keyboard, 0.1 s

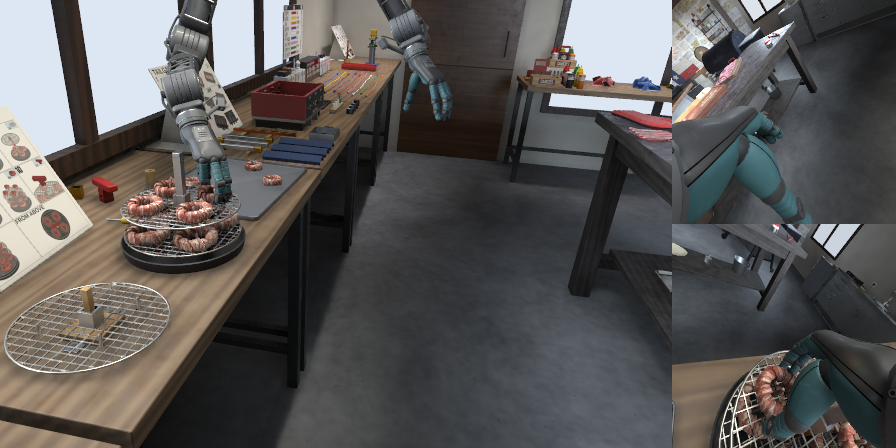R -241 392 1004, 0 100 0, 56 0 -83, 68, tips 15 5 124, 24 88 126, 6 88 125, -10 40 65. L 240 266 1316, 0 100 0, -62 0 78, 96, tips 15 12 123, 21 -106 124, 4 -106 125, -13 -107 122. Base. Camera 1368, 2 42 91, 100 -5 0

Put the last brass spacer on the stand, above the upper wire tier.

R> r6
